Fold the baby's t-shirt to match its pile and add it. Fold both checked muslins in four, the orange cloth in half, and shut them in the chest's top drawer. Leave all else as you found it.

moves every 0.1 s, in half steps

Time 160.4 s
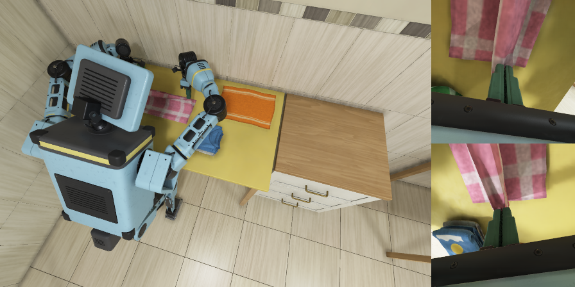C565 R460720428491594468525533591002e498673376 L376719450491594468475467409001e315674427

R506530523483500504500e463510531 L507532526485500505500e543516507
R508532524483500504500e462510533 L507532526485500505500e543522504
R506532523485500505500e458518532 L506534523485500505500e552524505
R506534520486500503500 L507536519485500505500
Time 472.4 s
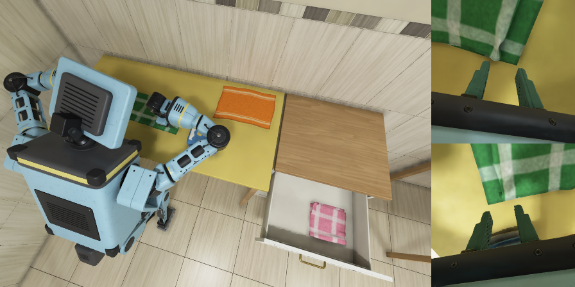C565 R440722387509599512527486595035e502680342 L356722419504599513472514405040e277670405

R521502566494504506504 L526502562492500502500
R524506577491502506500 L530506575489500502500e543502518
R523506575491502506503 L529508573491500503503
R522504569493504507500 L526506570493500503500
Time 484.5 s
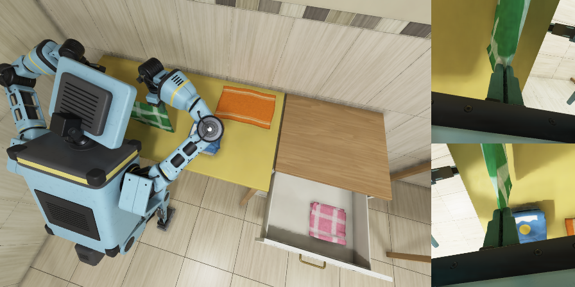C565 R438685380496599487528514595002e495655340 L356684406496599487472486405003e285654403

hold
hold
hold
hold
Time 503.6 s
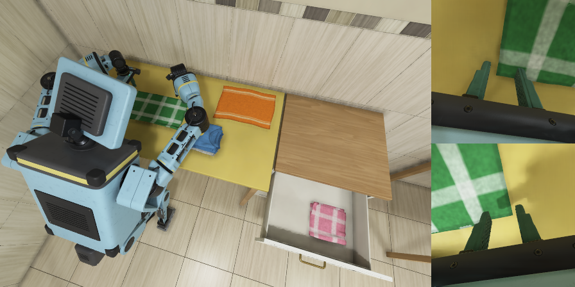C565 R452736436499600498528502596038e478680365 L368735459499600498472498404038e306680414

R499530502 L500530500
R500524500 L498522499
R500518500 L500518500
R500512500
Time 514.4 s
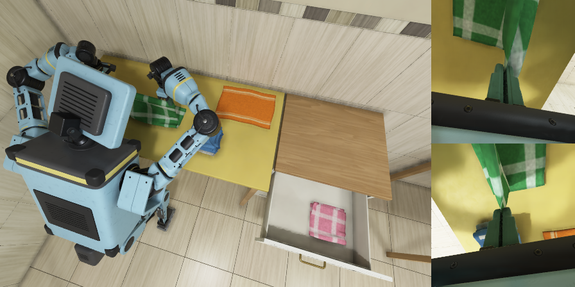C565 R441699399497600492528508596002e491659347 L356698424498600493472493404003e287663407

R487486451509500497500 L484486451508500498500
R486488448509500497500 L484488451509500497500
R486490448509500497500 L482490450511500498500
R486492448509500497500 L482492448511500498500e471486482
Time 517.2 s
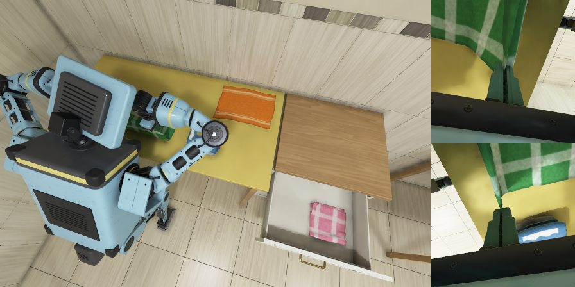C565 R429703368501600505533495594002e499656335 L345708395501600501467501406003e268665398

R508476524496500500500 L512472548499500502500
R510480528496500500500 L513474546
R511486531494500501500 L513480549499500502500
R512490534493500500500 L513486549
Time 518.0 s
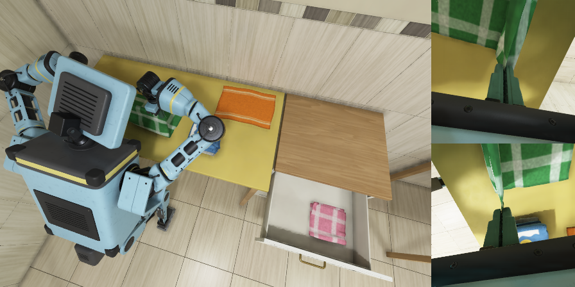C565 R433699383498600495532505594002e496658341 L351702415499600495467495406003e277664403

R521514549490500501500e488510523 L516514546491500503500
R520518546492502502500 L515516543491500503500
R519520544492502502500 L513518542491500503500
R519526541489500502500 L514522540491500503500
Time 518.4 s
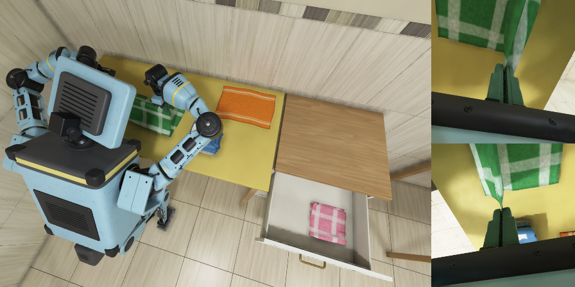C565 R437702393496599488533512594002e493661346 L354705424497599487468487406003e284666407

R517530540489500502500 L513528539491500503500
R517534540490500501500 L512532536491500503500
R517536537490500501500 L510534535491500503500
R516538534490500501500 L512534534492500505500
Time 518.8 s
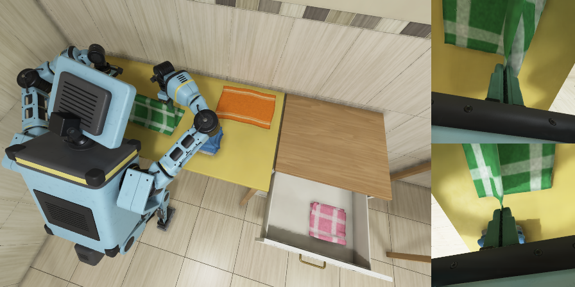C565 R440709401494598481532520592002e490665352 L357711432495598480468480408003e291670410

R516540534490500501500 L511534531492500505500
R515540531492500502500 L510534528491500503500
R515540529492500502500 L509536527492500502500
R513542528492500502500 L509538527493500503500
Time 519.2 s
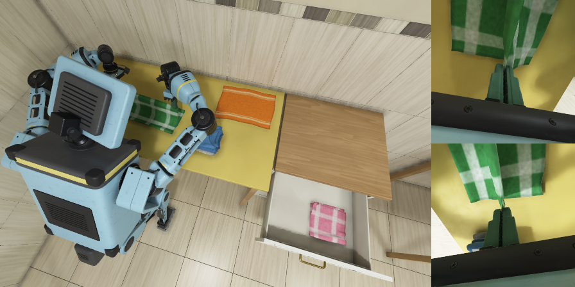C565 R443717408492596474532527591002e487671356 L360718438493596474468473409003e298674412

R513544528493500500500 L507540526493500503500e531512508
R513546528493500500500e481518519 L506542523493500503500
R513548525492500502500 L507542522493500503500
R510544521493498500500 L507540519493500503500
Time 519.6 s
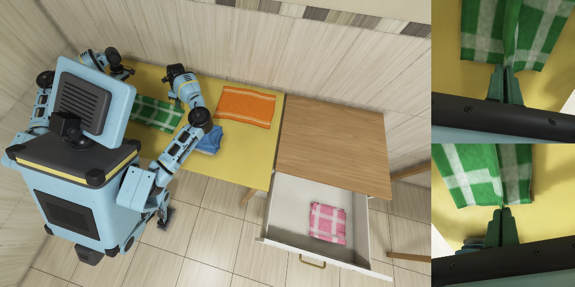C565 R445726414490595469532533589002e483675361 L362726443492595469469468411003e305678414

R507532512496500500500 L502528511
hold
R503502499
L499502502
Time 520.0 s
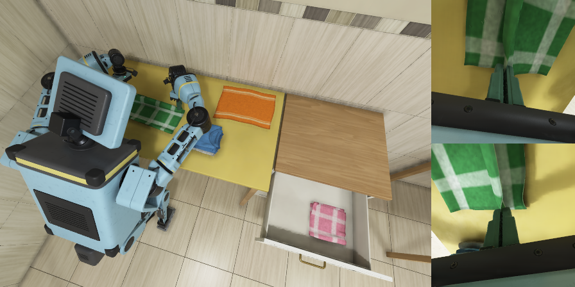C565 R446730415490594467531534589002e481677362 L362730444491594467469466411003e307680414

hold
R503504502 L500504504499502502500
R505510508494500501500 L501508510494502501500
R507516514490500501500 L502516516489500502500
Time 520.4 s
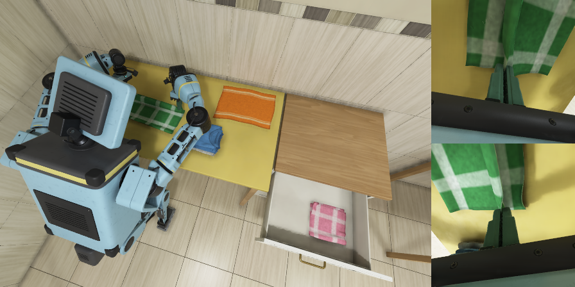C565 R446731416489594466531535588002e480678363 L362730445491594466468465412003e309680414

R508522517487502501500 L503520521488502504500
R508522517487502501500 L503520521490502505500
R508522517489500502500 L504520519491502503500
R507522514489500502500 L502522518489502502500
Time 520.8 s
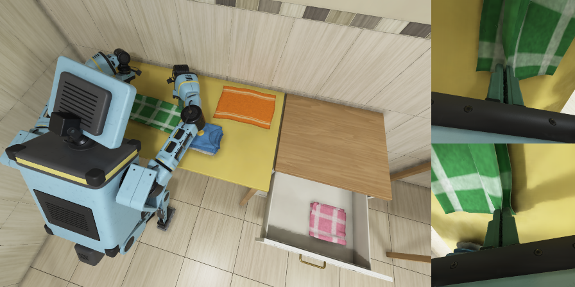C565 R447735420487590458531544584002e473682368 L363734449488590458468457416003e319684414

R509522515487500501500 L501522520488500504500
R509522515491500499514 L502522518492500505513
R507514514505500496500 L504512517507500500500
R508504513519500493525 L503502514519500496523
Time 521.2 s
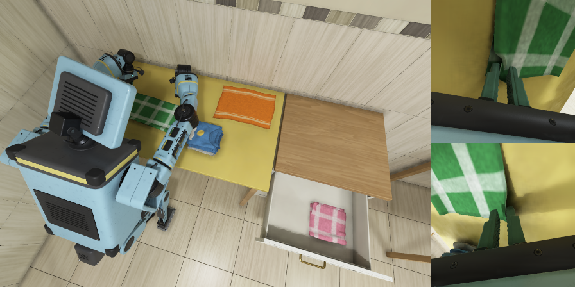C565 R449739423487588455531547583016e466685372 L364738453487588455469453417016e329687413

R506498513527500491500 L503502514529502492500
R506498516530498491514 L506504516532500492515
R505498518529498492500 L507502514530500491500
R505498515526500493500 L507502514525500490500e452482500
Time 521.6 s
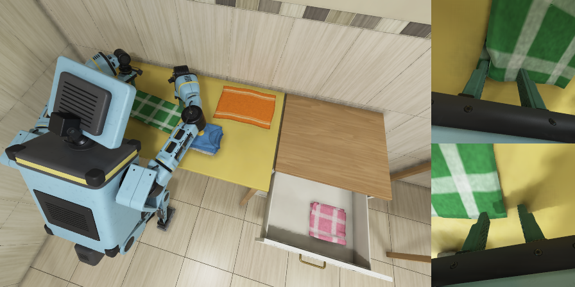C565 R450738426493596475533526591044e476681367 L365738456492597475467474409044e316684415

R503498509522500495500 L505498510522500493500
R502496504517500496500 L502494504516500494500
R500478500515500495500 L499476497515500495500
R499456494518500495503 L497454493516500494500
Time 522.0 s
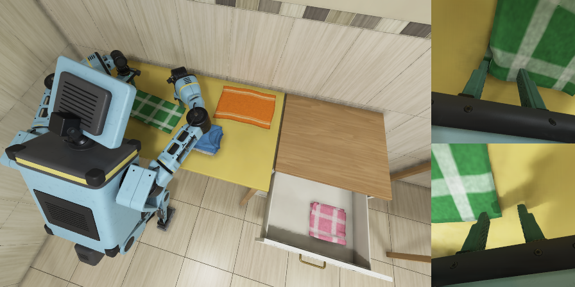C565 R450736428497599489534512593044e481678363 L366736457497599489466488407044e308680414

R498442489518500495500 L497442491518500495500
R496442488515500495500 L498442489517500496500
R497464493508500498500 L500464493509500497500
R498490499503500499500
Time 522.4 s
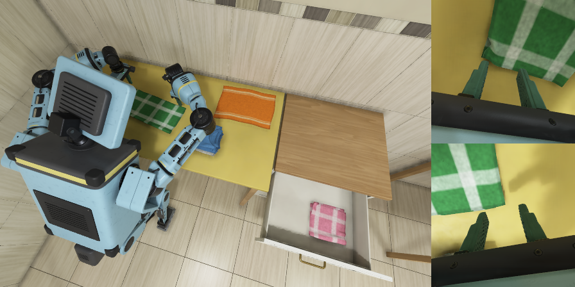C565 R450725425500600500534500594047e486672358 L365724455500600501465501406044e301675413

hold
R500500500
hold
hold
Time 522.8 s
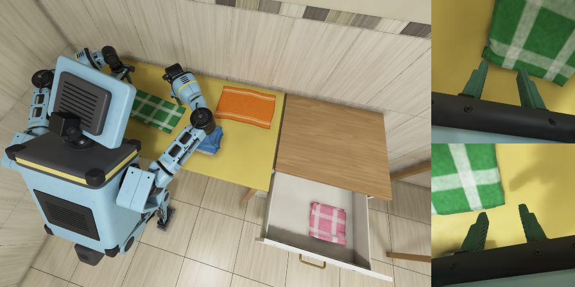C565 R450725425500600500534500594047e486672358 L365725455500600500465500406044e301675413

hold
R488496485501512503503e510492488 L512496500500512500505
R476492468504526505505e517484480 L523492498500524500508
R472490463504530505500 L527492496500528500500
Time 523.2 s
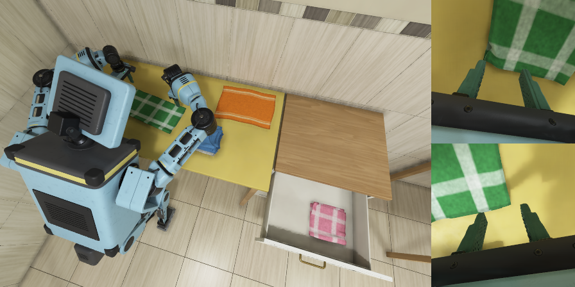C565 R447724422498600502543499590052e488670355 L368724455500600500457500410052e303674413

R472492463504528505503 L527494496500528500500
R469490468504528505500 L527490499500530500500e523490498
R469494468503528507500 L527494496500530500505
R469494470503528507500 L527496496500528500500
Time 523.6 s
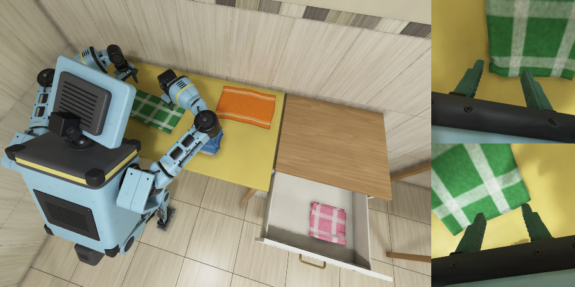C565 R440723414495600505561499579055e491669352 L374722454500600500438500421057e309673413

R468494472503528507505 L525498495500528500503
R468496477504528505500 L526496493501528498500
R469498478504528505503 L526498493501528498500
R468500479504528505500 L527500491500528500500
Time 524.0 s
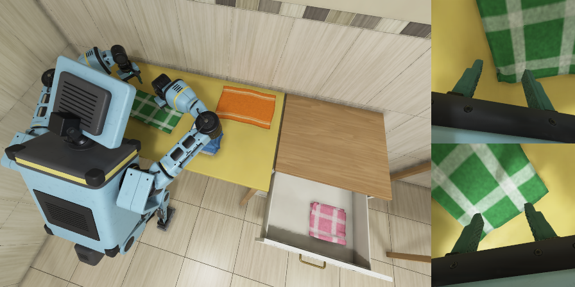C565 R433722409493599509577500564063e492667350 L379722453500600500423500437060e313674414

R467500481505528503500 L527500491500528500505
R464502482506530502500 L528502490500528500500
R464502482506530502505 L525502490500528500500
R464502486506528502500 L526502489500528500500e520498499
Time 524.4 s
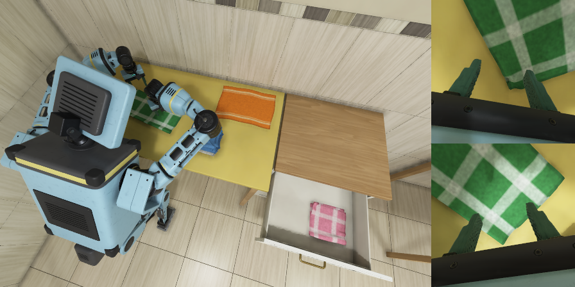C565 R426722405494599515589499545068e491665351 L385722451500600500411500455065e318674413

R461502487504528500500 L528502487500528500505e524494496
R461502487503528502500e476482515 L529502488500530500500
R461502487505528503505 L528504487501530498503
R462502489506528502500 L526504486501528498500
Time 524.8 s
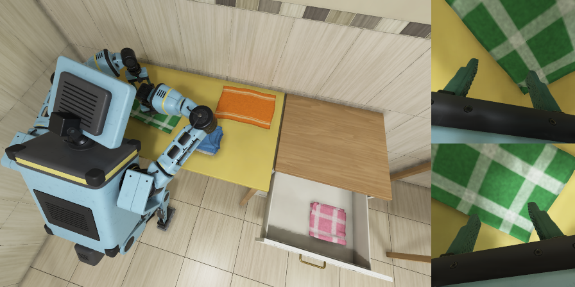C565 R417722402496598520597499524073e486662354 L392722448500600500403500476073e323674413

R460506491504528500500 L526504486498528499500
R458506494506528502500 L525504487498528499500
R459504497506530502505 L526506486500528500505
R461504498506530502500 L523504486500528500500
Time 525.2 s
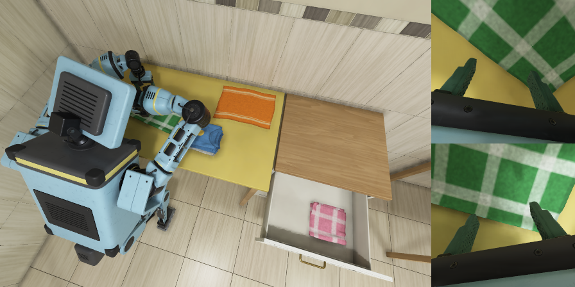C565 R408723400500597524600499502078e479659359 L397724445500600500400500497078e328675412

R461506501503528502500 L523506486500528500500
R462508504503528502500e454488523 L522510488501528498500
R461512505504528500500 L522512488501530498500
R459518504504528498500 L520516487500530500500
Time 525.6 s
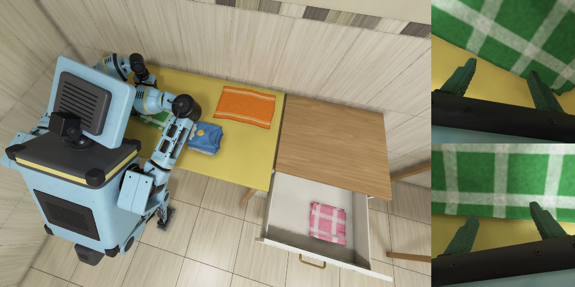C565 R400725401505596526598500481078e469657364 L402725442500600500402500520078e331677412

R458522506503530499500 L520522487500528500500e518508498
R459524509503528499500 L519524486500528500500e514506497
R461524508503526499500 L516524486500526500500
R475516505503516499500 L510516492500516500500
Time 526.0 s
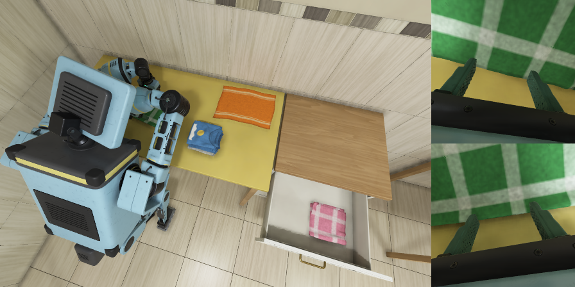C565 R391730402512596526592500460078e456658370 L406730439500600500408500540078e335679411

R492506502
hold
hold
hold
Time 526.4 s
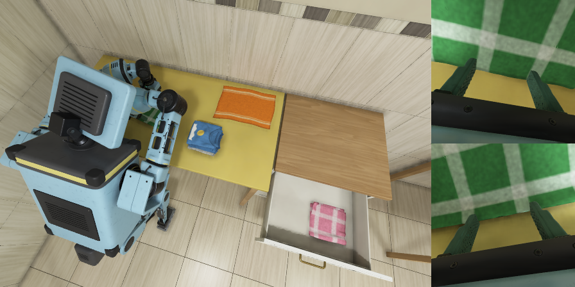C565 R390731402513596527591500458078e455659370 L407731439500600500409500542078e335679411

hold
R501518506 L499518502
R501536510 L499536502
R501538510 L499538502
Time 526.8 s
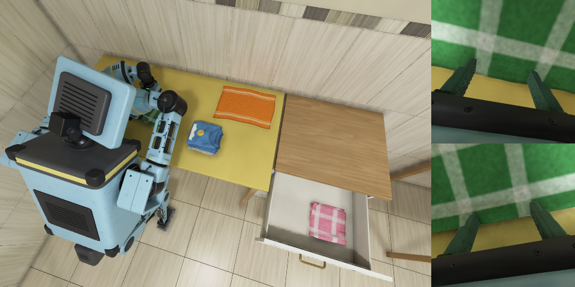C565 R390736404513596526591500458078e455661371 L406736439499600500409500542078e335681411

R502530508 L500528500
R501522506 L500522500
R501516503 L500516500
L500510500
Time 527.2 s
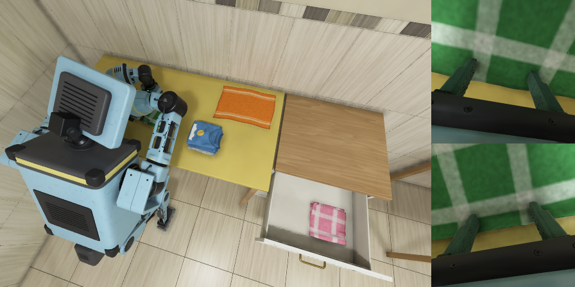C565 R390740405513595527591500458078e454664372 L406740439500600500409500542078e335684411

hold
hold
R501506498499500502492 L500506500498500499491
hold
hold
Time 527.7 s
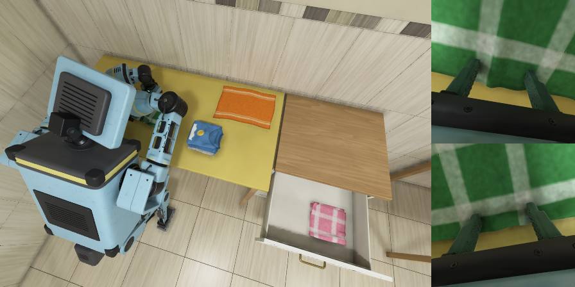C565 R390740405512596527591500458070e454664372 L406740439500600500409500542069e334684412

hold
R502504501500502500492 L500506500500500500492
hold
R500502500500500500500
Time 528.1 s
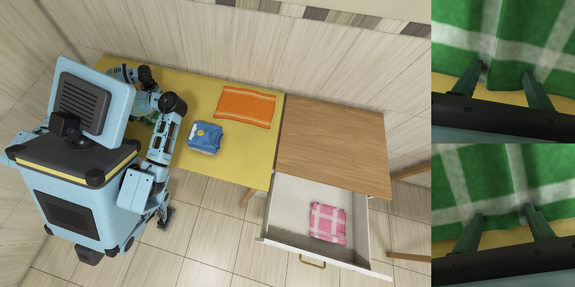C565 R390740405513596527590500457062e454664372 L406740439500600501409500542062e334684412

hold
R502502501500500500492 L500506500498500499492
hold
hold
R500502500
